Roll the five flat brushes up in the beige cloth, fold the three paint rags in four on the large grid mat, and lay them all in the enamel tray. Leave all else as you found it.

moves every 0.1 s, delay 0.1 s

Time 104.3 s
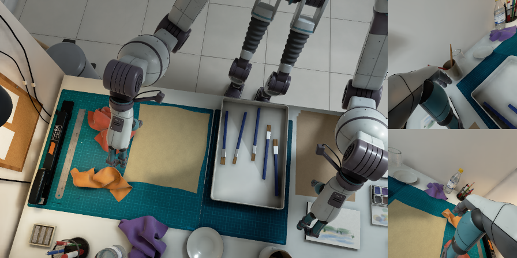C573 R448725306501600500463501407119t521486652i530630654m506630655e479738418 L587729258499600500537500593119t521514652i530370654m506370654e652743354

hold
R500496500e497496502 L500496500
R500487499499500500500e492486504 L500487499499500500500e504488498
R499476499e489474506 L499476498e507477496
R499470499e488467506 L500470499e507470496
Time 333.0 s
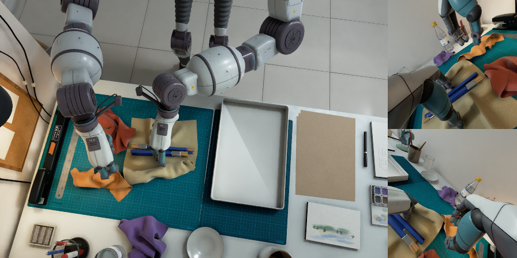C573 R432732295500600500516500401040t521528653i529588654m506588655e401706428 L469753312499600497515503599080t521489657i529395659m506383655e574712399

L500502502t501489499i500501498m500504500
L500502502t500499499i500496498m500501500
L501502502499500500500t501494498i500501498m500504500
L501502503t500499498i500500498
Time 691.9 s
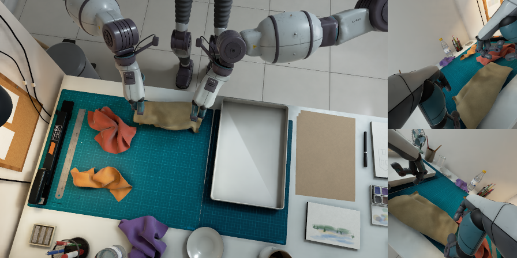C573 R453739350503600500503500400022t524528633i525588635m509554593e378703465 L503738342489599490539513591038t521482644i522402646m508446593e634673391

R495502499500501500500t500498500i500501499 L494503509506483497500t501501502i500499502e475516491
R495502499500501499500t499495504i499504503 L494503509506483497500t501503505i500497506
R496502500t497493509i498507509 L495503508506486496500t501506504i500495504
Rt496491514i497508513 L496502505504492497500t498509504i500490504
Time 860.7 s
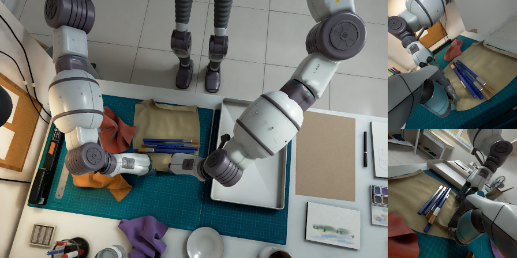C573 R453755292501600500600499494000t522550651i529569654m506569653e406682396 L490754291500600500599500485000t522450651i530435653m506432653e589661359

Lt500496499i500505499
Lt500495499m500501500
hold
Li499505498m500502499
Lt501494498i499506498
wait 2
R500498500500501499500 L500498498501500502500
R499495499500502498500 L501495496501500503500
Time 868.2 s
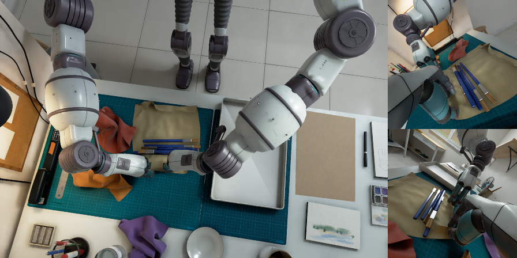C573 R453752290508600499599492486000t522550651i529569654m506569653e404684398 L489752294500600500600500497037t521470653i530413655m506413654e594659359

L500506500i500494500m500494500
L500504500
hold
hold
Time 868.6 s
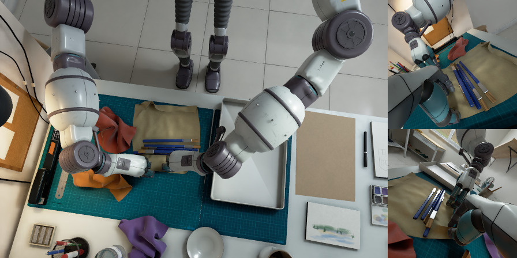C573 R453752290508600499599492486000t522550651i529569654m506569653e404684398 L489754294500600500600500497052t521478653i530406655m506406654e593661360

Lt501498500i500501500
Lt501494500i500503500m500501500
L500501500t501490499i500506499m500503500
Lt501488499i500508499m500504500
Lt500490498i500507499m500504499
Lt500492499i500505499m500505499
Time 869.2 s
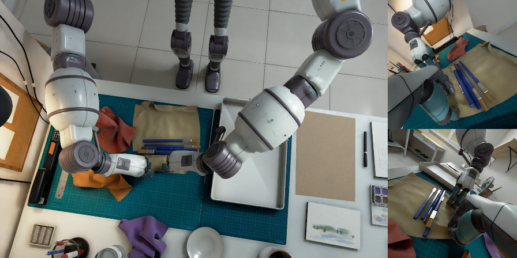C573 R453752290508600499599492486000t522550651i529569654m506569653e404684398 L489754294500600500600500497039t522469652i530411654m506408654e593661360

Lt500494499i500505499m500505499
hold
Lt500497500i500503500m500503500
Lt500497500i500503500m500503500
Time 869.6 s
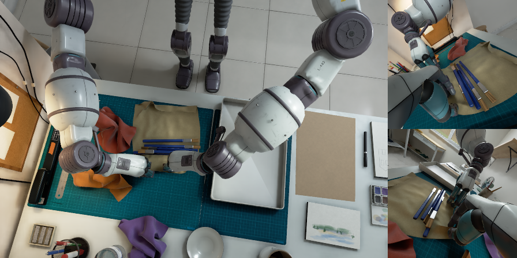C573 R453752290508600499599492486000t522550651i529569654m506569653e404684398 L489754294500600500600500497026t522461651i530417653m506413653e593661360

Lm500503500
Lt500497499i500503500m500503500
Lt500497499i500503500m500503500
Lt500497499
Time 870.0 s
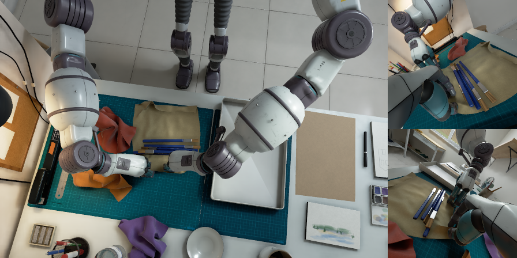C573 R453752290508600499599492486000t522550651i529569654m506569653e404684398 L489754294500600500600500497020t522459651i530421653m506416653e593661360

Lt500497500i500502500m500502500
Li500502500m500502500
Lt500498500m500502500
Lt500498500i500503500m500503500
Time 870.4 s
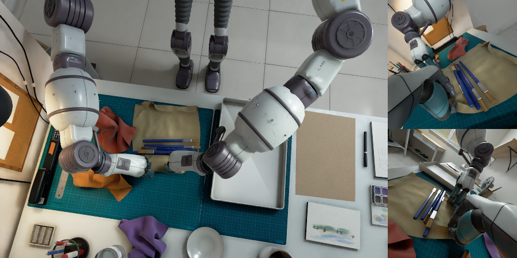C573 R453752290508600499599492486000t522550651i529569654m506569653e404684398 L489754294500600500600500497014t523455650i530423653m506419653e593661360

Lt500497500
Lm500503500
Lt500497500i500502500m500503500
Lt500497499i500503499m500504499
hold
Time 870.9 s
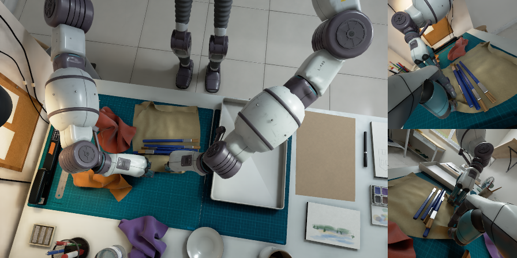C573 R453752290508600499599492486000t522550651i529569654m506569653e404684398 L489754294500600500600500497007t523452651i530427653m506421654e593661360

Lt499497499m500504499
Li500501500
hold
Lt500499500
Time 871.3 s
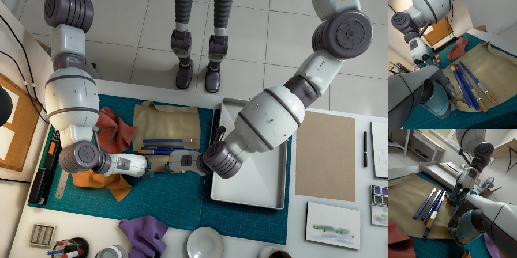C573 R453752290508600499599492486000t522551651i529569654m506569653e404684398 L489754294500600500600500497003t522449650i530429652m506423654e593661360

Li500501500
Lt500499500m500503499
hold
Li500501500m500504499
Lt500498500
hold
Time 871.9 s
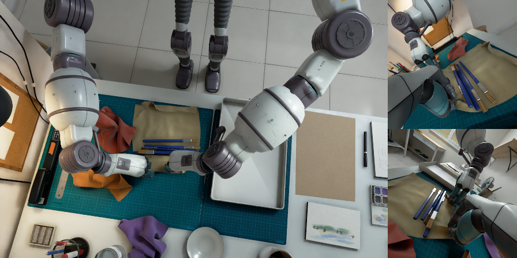C573 R453752290508600499599492486000t522551651i529570654m506569653e404684398 L489754294500600500600500497001t522449650i530430652m506424654e593661360

L500500500i500501500
L500498500500500501500i500502500m500504499
L500497499500501502500t500498499
R500499499 L501496499m500504499e502497499
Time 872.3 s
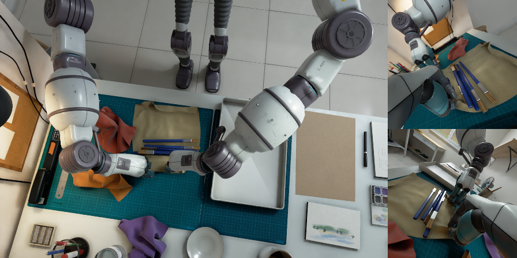C573 R453752290508600499599492486000t522551651i529570654m506569653e404684398 L489754294500600500600500497000t523448650i530431653m506425654e593661360

R501499499 L500496500500501501500t500498499i500502499
L500496499500501502500
R501500500500501499500 L500498498t500498500
R500500499 L501498496500500502500
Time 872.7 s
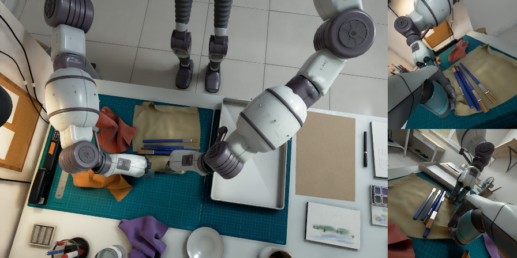C573 R453752290508600499599492486000t522551651i529569654m506569653e404684398 L489752294497600500600503495000t522448650i530432652m506428653e594660360

R500500498 L500498495500501502500t499508503i500495502m500498502
R500500497 L501499494500501502500t499505503i500499502m500502502
L500500493500501502500t499502502
R500500498500501500500 L500499493500501502500t500497501i500503501m500505500
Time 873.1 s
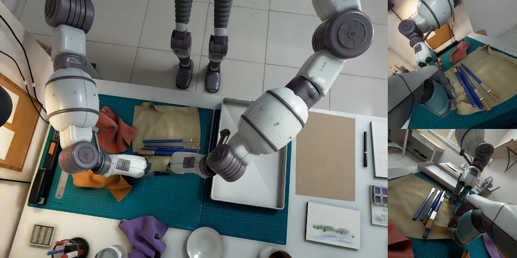C573 R453752289509600499598491485000t522551651i529569654m506569653e405684398 L489751292494600500600506494004t521452652i530429654m506428655e594662360

R500500498500501499500 L500499494t500496500i500505500m500506500
R500500498 L500499495500501501500t500497500i500505500
Lt500496499i500504499m500502499
Lt501491497i499506497m500503498
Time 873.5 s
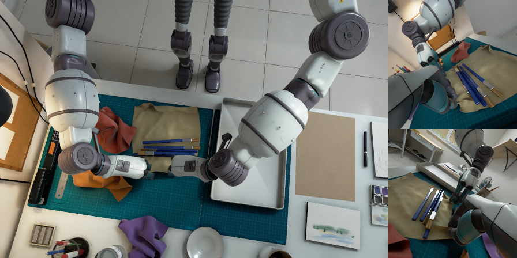C573 R453752288510599499598490484000t522551651i529569654m506569653e405683397 L489751289492600500599508493000t521450653i530433655m506434655e592663360

R500500500 L500500500t501491497
Lt501496499i500503499m500501500
hold
R500500500500500499500 L500500501500499499500t501499500i500501500m500498501
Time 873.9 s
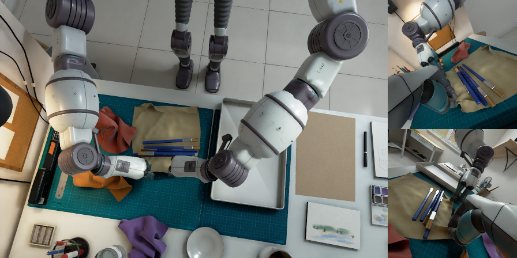C573 R453752288510599499598490484000t522551651i529569654m506569653e405683397 L489751289492600500599508493000t521448653i530434654m506436654e591663360

R500501500499500497500 L499499502500498498500t501501500
R499501500499500496500 L498498502500497498500t500506500i500497500m500494500
R499501500499500496500 L498498501500497498500t500502500i500501500m500498500
R500500500499500496500 L498499502500497498500t500504500i500497500m500496500
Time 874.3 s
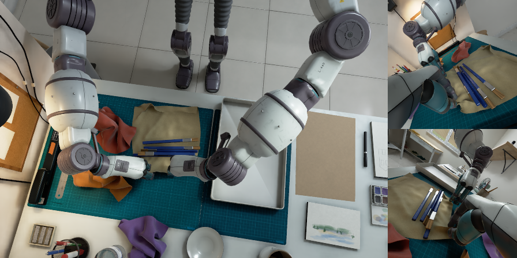C573 R453752288513599498598487484000t522551651i529569654m506569653e406684397 L488751290494600500600506495000t521450653i530433655m506433654e592662360

R500501501500500496500 L499499502500498498500m500499500
R500502501500500496500 L499499502500498498500t500505500i500494500m500495500
R500501500499501496500 L498498502500497498500t501501500i500499500m500499500
R499501500499501496500 L498499502500497498500t501504500i500496500m500496500
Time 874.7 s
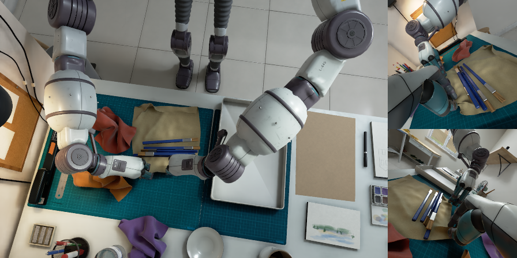C573 R453752288519598497597481484000t522551651i529569654m506569653e406685398 L488750290497600500600503499004t521454653i530430655m506430654e593660359

R499501500499500496500 L499499502500497498500t500502500i500499500m500499500
R500501500499500496500 L499500503500497498500t500505500i500495500m500495500
R500501500500500496500 L500502503500497499500t500501500i500499500m500499500
R500501500500500496500 L500503504500497500500t500504500i500496500m500496500
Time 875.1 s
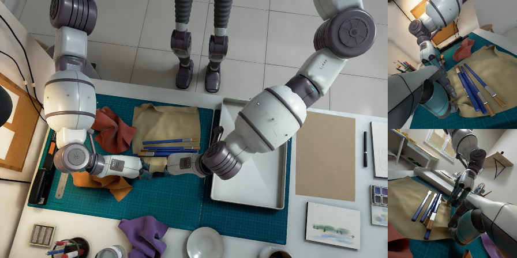C573 R454752288524597496596476484000t522551651i529569654m506569653e407686399 L488750291500600500600500503009t521457653i530427655m506427654e593658359

R501501499499500496500 L501503503500497500500t500501500i500499500m500499500
R500502500499500496500 L501503503500497500500t500505500i500495500m500495500
R500501500499500496500 L501504503500497500500t500507500i500493500m500493500
L500505502t500510500i500490500m500490500
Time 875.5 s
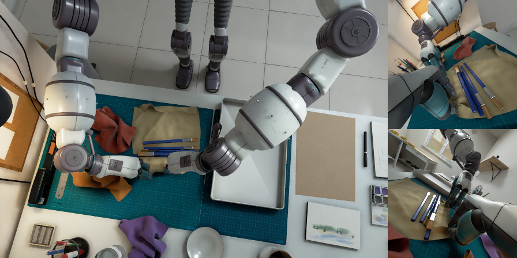C573 R454753288530595495594469484000t522551651i529569654m506569653e408687399 L488751293500600500600500508017t521461653i530423655m506423654e595658359

R501501500500500499500 L500506501t500511500i500489500m500490500
R501501500500500499500 L500506500t500511500i500489500m500489500
L500506500t501500500i500501500m500501500
R502500500500500499500 Lt501500500i500501500m500501500
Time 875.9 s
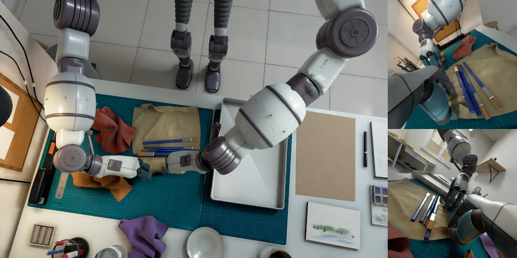C573 R454753288533594494593467484000t522551651i529569654m506569653e409687399 L488753293500600500600500509042t521473653i530410655m506410654e595659360

R503500500 L500501500t500501500i500499500m500499500
R503500500 Li500497500m500497500
R503500499 Lt500499500i500501500m500501500
R503500499 Lt500497500m500501500
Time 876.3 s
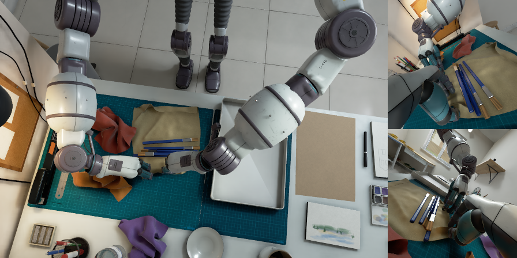C573 R455753288534594494593466484000t522551651i529569654m506569653e409688398 L488754293500600500600500509044t521474653i530410655m506409654e595660360

R503500499 Lt500493499i500505499m500503499
R503500500 Lt501489498i500507498m500503499
R503500500 Lt501489498i500507499m500504499
R503500500
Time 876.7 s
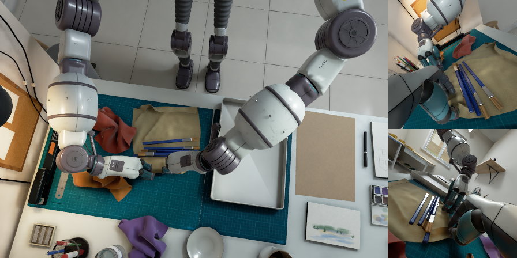C573 R457753288534594494593466484000t522551651i529569654m506569653e410688398 L488754293500600500600500509034t522468652i530415654m506412654e595660360

R502500499 Lt500495499i500503500m500503500
R502500499 Lt500497500i500503500m500503500
R502500500 Lt500497500i500503500m500503500
R502500500 Lt500497500i500503500m500503500
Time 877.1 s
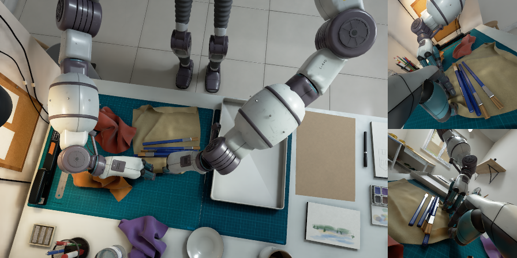C573 R458753287534594494593466484000t522551651i529569654m506569653e410688398 L488754293500600500600500509021t523460651i530420653m506416653e595660360

Lt500496499i500504499m500503500
R502500499 Lm500503500
Lt500497500i500503500m500503500
R502500500
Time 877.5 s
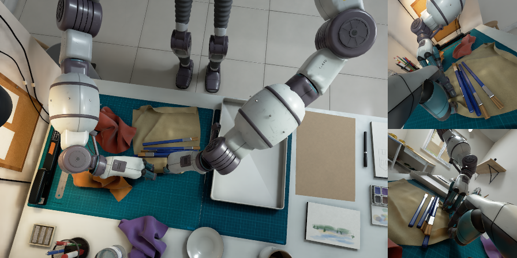C573 R458753287534594494593466484000t522551651i529569654m506569653e410688398 L488754293500600500600500509013t523456650i530424653m506420653e595660360

R502500500 Lt500498500i500502500m500502500
Lt500497500i500503500m500502500
R502500499 Lt500496499m500503500
Li500503500
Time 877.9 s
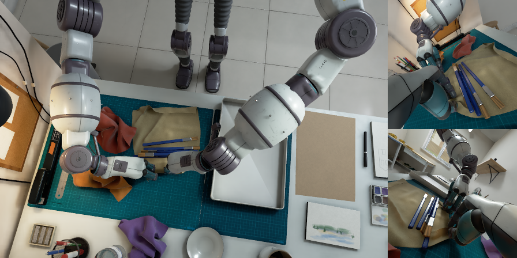C573 R459753287534594494593466484000t522551651i529569654m506569653e411688398 L488754293500600500600500509009t523454651i530426653m506423653e595660360

R501500500 Lt500496499i500503499m500503500
Li500503499
hold
Lt500498500i500502500m500501500
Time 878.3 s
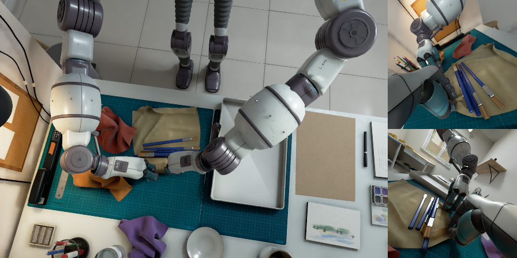C573 R459753287534594494593466484000t522551651i529569654m506569653e411688398 L488754293500600500600500509002t523451650i530430653m506426653e595660360

Lm500501500
Lt500498500m500502500
Lt500497500i500502500
Lm500502500
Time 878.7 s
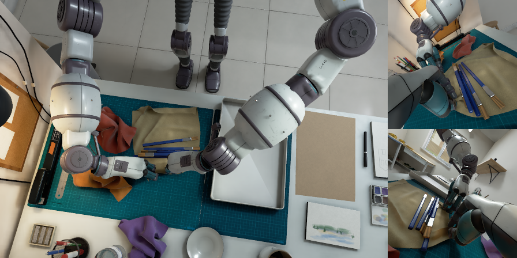C573 R459753287534594494593466484000t522551651i529569654m506569653e411688398 L488754293500600500600500509000t523450650i530431653m506427653e595660360

Lt500497499i500503499
Lt500496499i500504499m500502499
Lm500502499
Rt501507498i500493498m500499500 Lt500495499i499504499
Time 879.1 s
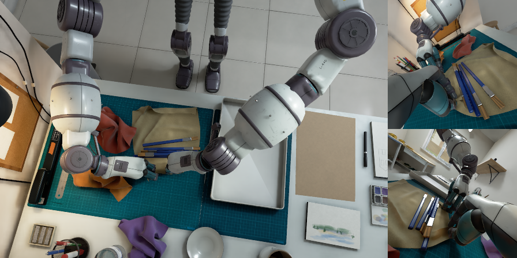C573 R459753287534594494593466484000t522551651i529569654m506569653e411688398 L488754293500600500600500509000t523449651i530432653m506429653e595660360

Rt501510497i500492497m500498499 L500499500500500501500t500492497i499506498m500503499
R500499501i500491497 L500498500t500491497i499507498
R499498501500500501500t501511497m500498499 L501498500500500502500m500503500
R499498501 L500497500500501502500
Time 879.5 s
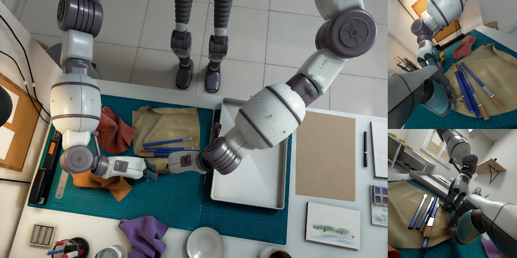C573 R459753287534594494593466484000t522551651i530569654m506568653e411688398 L488754293499600500600501509000t522446650i529433653m506431652e595660360

R499498501500500501500t501511496i499490496m500497499 L500498501500501502500t501494498i500506498m500502500
R499499502 L500497501t502493498i500507498
R499498502500500501500 L501497502499501502500e504497500
R500496503499500501500 L500496502498502502500i500508497m500502500e506497501
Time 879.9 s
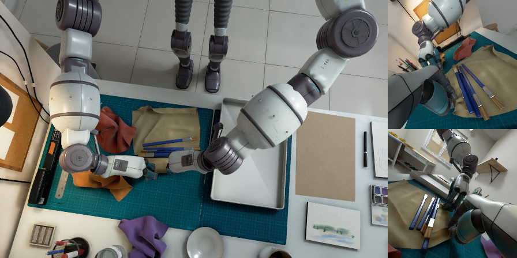C573 R459752288532594494593467484000t522552652i530570654m506567653e410688399 L488753293497600500600503508000t521446650i529433654m506433653e596661361

R501494503498500501500 L500496502498502502500t502492498
R500496505498500501500 L500496503498501502500t501507503i500499501m500497502
R499495504498500501500 L501495502498501502500t501504503i500502501m500500502
R499495503 L501495502498502502500t501502502i500503500m500502501
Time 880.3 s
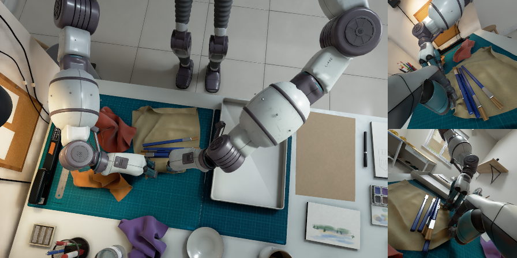C573 R459750289531595492594469485000t521552651i529570654m505567653e407690402 L488751294494600497600506506000t521446651i530432654m506434653e599660361

R500497503499500501500 L500497503498502503500t501495498i500504498m500502499
R500497503499500501500 L500497502t501487496i500508497m500505498
Lt501487495i500509497
Lt501496499i500504499m500501500
